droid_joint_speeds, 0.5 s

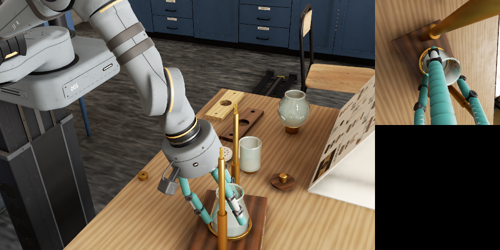R joints 79 -78 53 92 29 23 -161, 593 -101 69, 31 19 -93, 78 52 36, 75. Torso joints 836. Camera 835 -647 638, -43 74 -52, 88 48 -6

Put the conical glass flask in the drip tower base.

[0.00, -0.01, 0.00, 0.01, 0.00, -0.01, 0.01, 0.31, 0.000]
